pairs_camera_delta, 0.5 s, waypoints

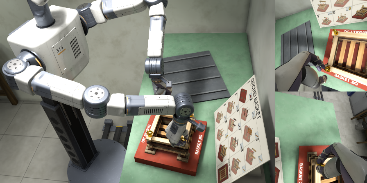R 197 208 1217, 45 38 81, -68 73 4, 7, tips 13 35 124, 22 51 122, 6 63 126, -10 42 58, -21 41 52. L 99 49 1353, -32 79 52, -80 7 -59, 18, tips 15 -30 125, 24 -63 125, 6 -63 125, -10 -40 66, -22 -39 59. Base. Camera 1198, -12 -70 -70

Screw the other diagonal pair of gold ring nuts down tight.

R: position x=+0 y=+1 z=+1 rotation rx=+2.1 ry=+9.1 rz=+8.7 grip=-7 thumb thumb_x=+6 thumb_y=+24 thumb_z=-10 index index_x=+0 index_y=-2 index_z=-1 middle middle_x=-1 middle_y=-15 middle_z=-6 ring ring_x=+0 ring_y=+1 ring_z=-2 little little_x=+0 little_y=+0 little_z=+0 | L: position x=-2 y=+0 z=+0 rotation rx=-2.3 ry=-14.6 rz=-14.4 grip=-1 thumb thumb_x=+0 thumb_y=+0 thumb_z=+0 index index_x=+0 index_y=+0 index_z=+0 middle middle_x=+0 middle_y=+1 middle_z=+0 ring ring_x=+0 ring_y=+0 ring_z=+0 little little_x=+0 little_y=+0 little_z=-1
